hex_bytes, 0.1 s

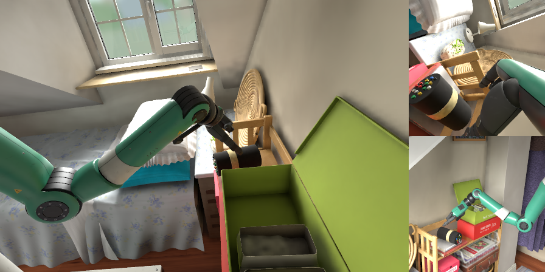R 49 391 581, 58 81 8, -9 -3 100, 75, tips 22 -7 153, 21 123 155, 8 54 93. Camera 586, -7 54 84, 99 13 0

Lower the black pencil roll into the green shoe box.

83B82F8327D97F27AB5E6800800800800800800800800800
